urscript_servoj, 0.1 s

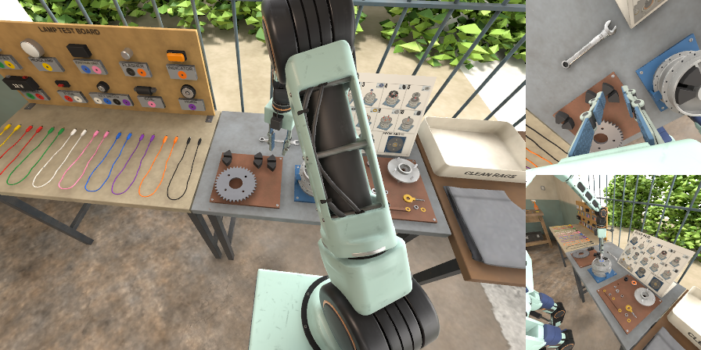R joints -29 46 -19 91 20 47 21, 553 147 90, -1 1 -100, -34 -94 -1, 39. Torso joints 414. Base. Camera -8 143 711, 57 6 -82, 11 -99 0
servoj([-0.4998, 0.7981, -0.3332, 1.5904, 0.3431, 0.8198, 0.3665])
rq_move(182)
set_torso([0.414])
set_base([0.000, 0.000, 0.0000])

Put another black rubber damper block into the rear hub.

servoj([-0.5503, 0.8544, -0.3862, 1.5632, 0.4104, 0.8035, 0.6119])
set_base([0.000, 0.000, 0.0001])
